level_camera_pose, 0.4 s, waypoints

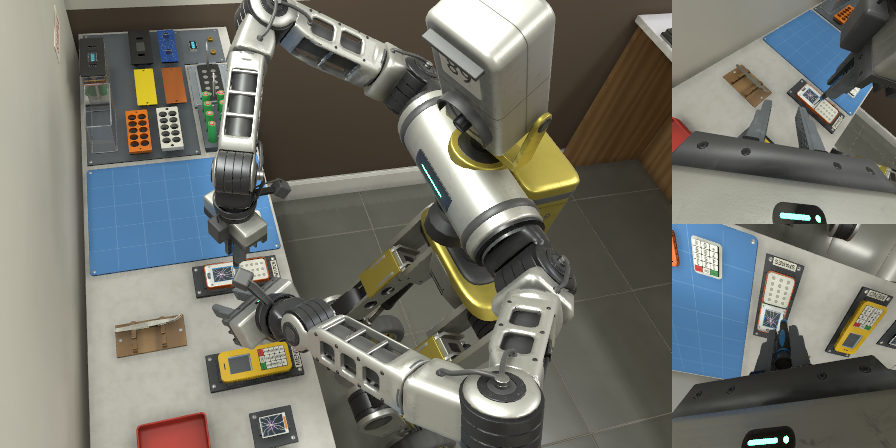R -69 892 618, 0 100 0, 70 0 -72, 16. L -65 868 500, -58 64 50, 66 0 76, 34. Base. Camera 1006, 10 78 61, 99 -12 0
R483723404500600500570500428016 L484717375442564550566500576034 B500500500

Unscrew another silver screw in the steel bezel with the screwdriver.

R483723405500600500483500401000 L483717375442564551566500576034
